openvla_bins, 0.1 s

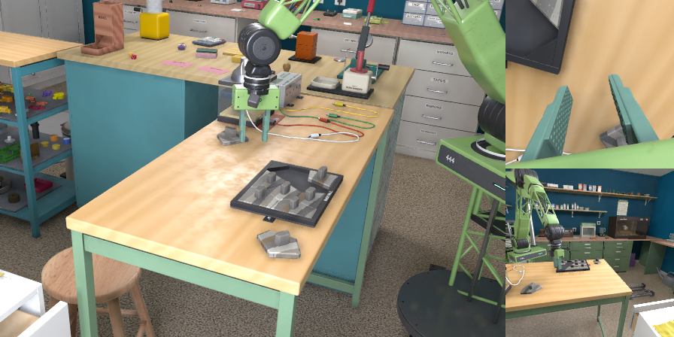R 1 -71 1351, -6 91 40, -98 2 -19, 46. Base. Camera 554, 6 -91 -41

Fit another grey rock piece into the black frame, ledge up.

122 121 145 129 105 118 113 128 128 128
